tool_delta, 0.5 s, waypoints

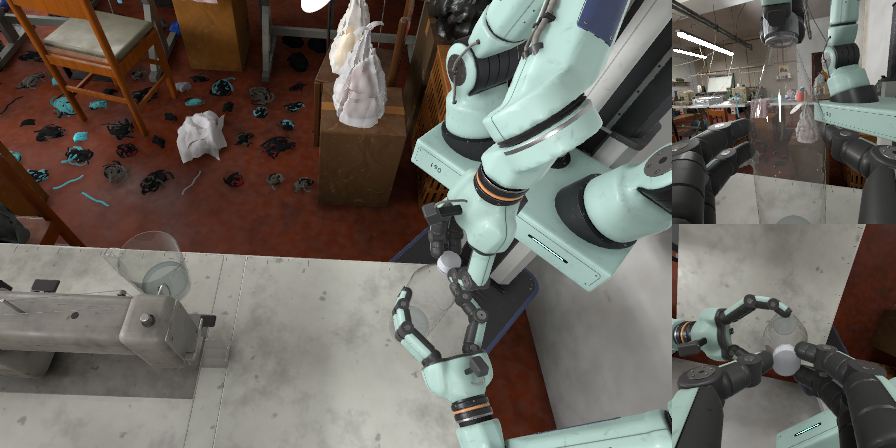R 214 524 295, 0 100 0, -15 0 99, 22, tips 0 -23 176, 15 21 177, -15 22 177. L 211 651 289, -23 -5 97, 97 0 23, 78, tips 0 55 176, 15 -46 178, -15 -45 178. Camera 850, 5 83 56, 100 -6 0

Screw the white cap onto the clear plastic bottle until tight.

R501501500499500540485t500519493i500486495m500485494 L500500500501500500485t500492500i500507499m500508499
